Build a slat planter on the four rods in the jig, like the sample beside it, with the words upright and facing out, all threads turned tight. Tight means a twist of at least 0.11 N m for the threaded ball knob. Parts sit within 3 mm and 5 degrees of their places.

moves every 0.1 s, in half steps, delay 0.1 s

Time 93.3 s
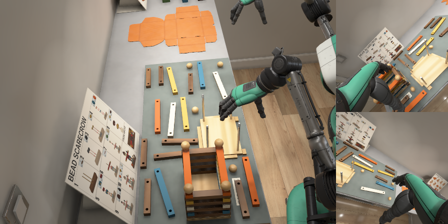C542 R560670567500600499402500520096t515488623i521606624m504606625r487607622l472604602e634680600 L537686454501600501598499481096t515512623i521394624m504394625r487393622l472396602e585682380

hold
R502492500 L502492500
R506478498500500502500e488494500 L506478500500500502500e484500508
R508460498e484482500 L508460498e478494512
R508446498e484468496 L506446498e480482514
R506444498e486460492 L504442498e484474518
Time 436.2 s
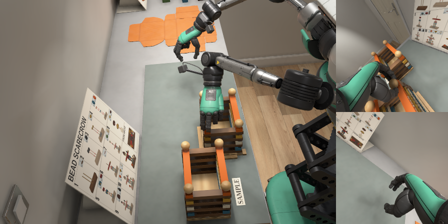C542 R499710575499600498400499497044t515517624i524576625m507577626r490540566l479539560e598663618 L511714473499600500525500597023t515473624i523435625m506435625r490460563l479461557e571650433

L500498498500624500500m500506498r500500497l500500498e544494394
L500500500500624500500r500500497l500500498
L502500500500624500500e546524398
L502498500502622498500t500486496i500506498r500499498l500499498
L502498500502614498500
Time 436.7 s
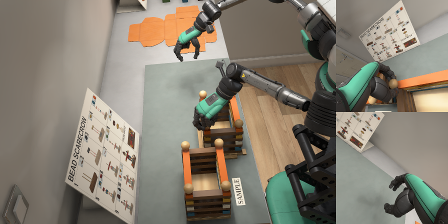C542 R499710575499600498400499497044t515517624i524576625m507577626r490540566l479539560e598663618 L511714473500600501597500523022t516473624i523436625m506436625r490460559l479460553e582650408

L500500500502604500500e522548446
L500500500502598500500r500499499l500499499
L500498502500596500500
Re500500500 L498498502500596500500e480572494
L498498502500602500500r499499499e466590510
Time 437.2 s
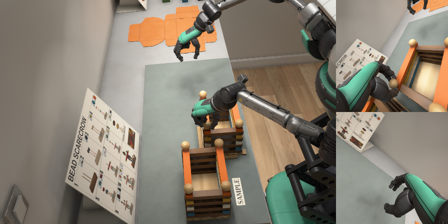C542 R499710575499600498400499497044t515517624i524576625m507577626r490540566l479539560e598663618 L511714473502600501577499436022t515473624i524436625m506435625r490459557l478459551e586661395

L500500498500610500500
L500498500500618500500
L500498500500622500500
L502498502500618498500
L502498502500604498500e448494604
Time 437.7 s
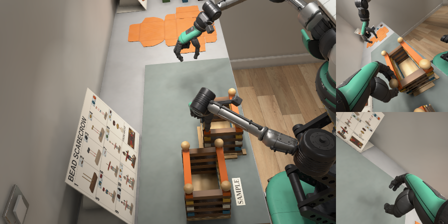C542 R499710575499600498400499497044t515517624i524576625m507577626r490540566l479539560e598663618 L511714473501600500482500402022t515473624i524435625m506435625r490458556l478458551e571677411

L502498502498576500500
L502498500498538500500
L502498500496512500500
hold
L502498500
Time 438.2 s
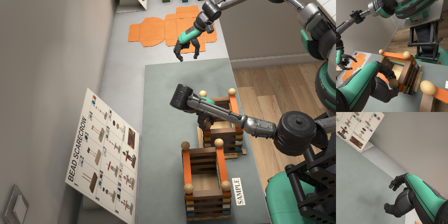C542 R499710575499600498400499497044t515517624i524576625m507577626r490540566l479539560e598663618 L511714473502600500442501419022t516473624i524436625m506435625r490458556l478458551e567676421

L502498500498498500500t500493499i499503500m500503499
L502496500500496500500t501500500i500501500m500501500
L502496500500484500500t500501500i500499500m500499500
L502498500500466500500t500501500i500498500m500498500
L500500498498438500500t500501500i500497500m500497500e530496434
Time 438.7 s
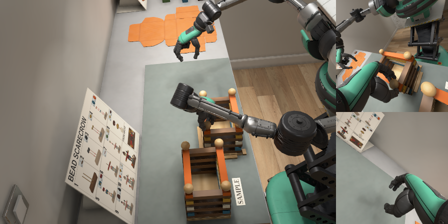C542 R499710575499600498400499497044t515517624i524576625m507577626r490540566l479539560e598663618 L511714474502600499448500415026t515475625i524435625m506434625r490458556l478458551e568676418

L500500498498410502500t500502500i500497500m500497500
L502498498500392502500t500504500i500495500m500494500r500500503l500502502
L502498500502384502500t500503500r500501504l501503503e562480412
L500498500502386502500i500497500m500497500r501503505l501502505
L500498500502392502500i500498500r500501505
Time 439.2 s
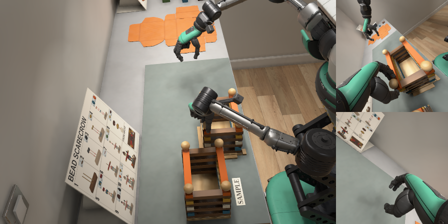C542 R499710575499600498400499497044t515517624i524576625m507577626r490540566l479539560e598663618 L511714473502600499519498402035t515479625i524429625m506428625r490458559l478460553e578674401

L502500500502398502500r500500504l500500503e534456474
L502498500502400500500r500499503
L500498502502400500500r500500502l500500502
L500500502500394500500r500500502
L500500500498388502500l501500502e474458548
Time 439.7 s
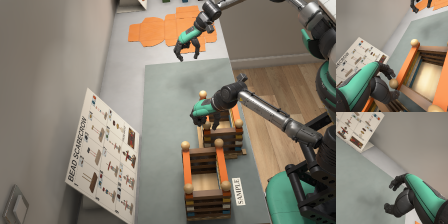C542 R499710575499600498400499497044t515517624i524576625m507577626r490540566l479539560e598663618 L511714473502600501589499454037t515479624i524427625m506428625r490459564l478461558e585664395

L500498500498384502500
L500500500500382500500e456464582
L498496500500382500500
L500498500498382500500
L502500500498384498500e456498602
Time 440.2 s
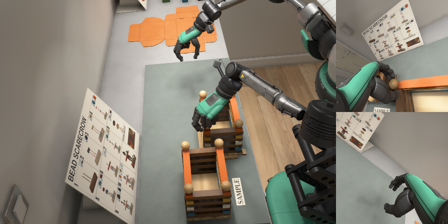C542 R499710575499600498400499497044t515517624i524576625m507577626r490540566l479539560e598663618 L511714473499600502587499550037t515479624i524427625m506428625r490459566l479461559e577655411

L502502500498384498500e468488608
L502502500498382498500e480480612
L502496502498384500500
L504496504500396500500e482520580
L504500502500414500500
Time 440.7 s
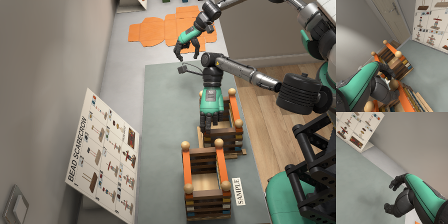C542 R499710575499600498400499497044t515517624i524576625m507577626r490540566l479539560e598663618 L511714473498600500494500600037t515479624i524427625m506428625r490459566l479461559e568655440

L500498500500446500500e494514538
hold
hold
L502500500
hold
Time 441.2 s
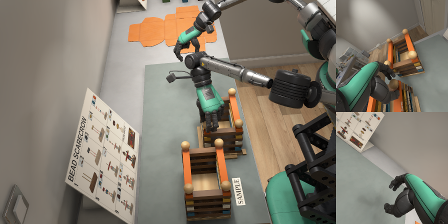C542 R499710575499600498400499497044t515517624i524576625m507577626r490540566l479539560e598663618 L511714473498600499463500593037t515479624i524427625m506428625r490459566l479461559e567657445

hold
L500502500
hold
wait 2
L500500498500502500500t500494500i500505500m500505500
L500500498500504500500
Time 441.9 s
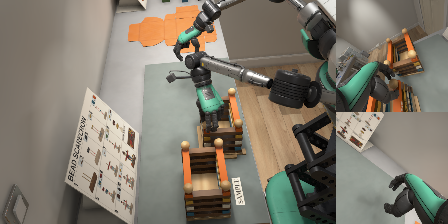C542 R499710575499600498400499497044t515517624i524576625m507577626r490540566l479539560e598663618 L511714473499600499463500593036t515479624i524428625m506428625r490459566l479461559e567657445

L500500500500506500500i500505500m500505500
L502498500500508500500t500500499i500505500m500505500
L502498500500510500500t500501500i500505500m500505500
L500498498500516500500i500505500m500506500
L500498500500538500500t500499500i499501500m500501500
